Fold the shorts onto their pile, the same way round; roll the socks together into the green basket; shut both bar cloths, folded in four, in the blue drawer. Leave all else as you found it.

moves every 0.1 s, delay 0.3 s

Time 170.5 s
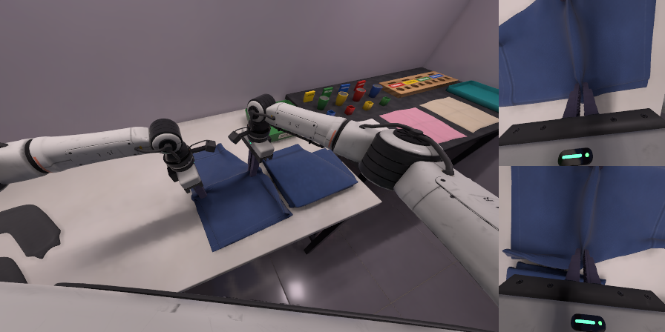C550 R501625348491600496454500589007e560550298 L458626325508600504546500411008e387549288 E505550

R499484500502500501500 L499484500502500501500
R499484500502501502500 L499484500502501501500
R500483500502501502500 L498483501502501501500
R499483501502500501500 L499483501502501501500
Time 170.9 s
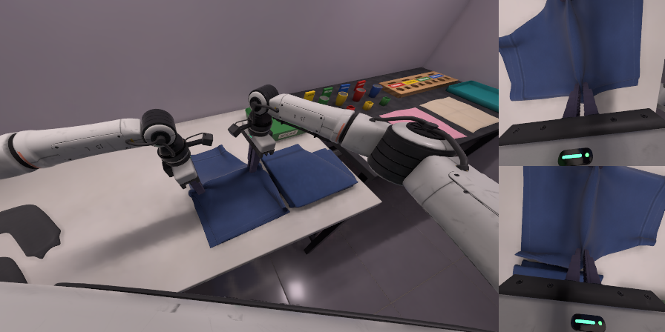C550 R501618348489599498454497589007e563547298 L458618325508599507546503411008e385546287 E505550

R499483501502500501500 L499483501502500501500
R499484500502501501500 L498484502502500501500
R500484500502501501500 L499484501502501501500
R499484501502500501500 L499484501503501501500
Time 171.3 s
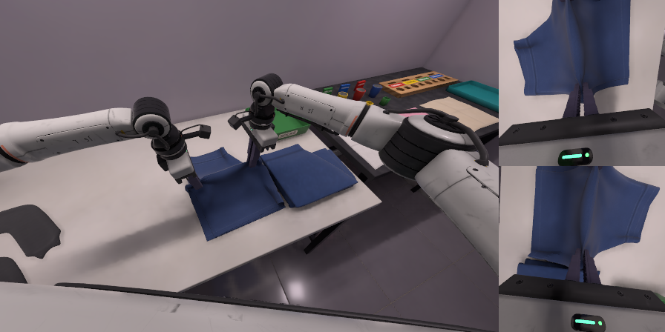C550 R500610348487599501455493589007e567543298 L457611325507599510544506411008e385543287 E505550

R499485501502500502500 L498485502
R499486501 L498486502502500501500
R500486501502501501500 L499485502502501501500
R499486501502501501500 L499486502502501501500
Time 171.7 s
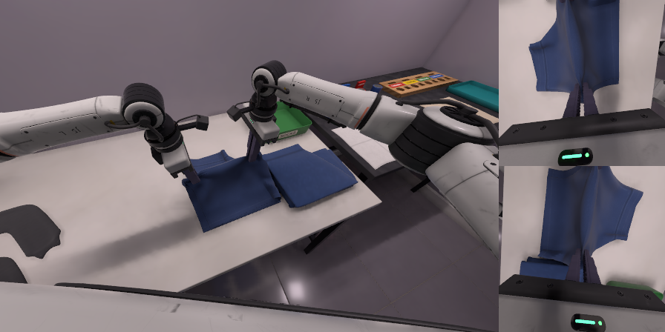C550 R500604348486599504456490589007e568541298 L457605326505599514544510411008e384541287 E505550

R499487501502500501500 L499487502502500501500
R499488501501500501500 L499488502502500501500
R500488501501500501500 L499488502502501501500e499491500
R500488501502500501500 L500488502
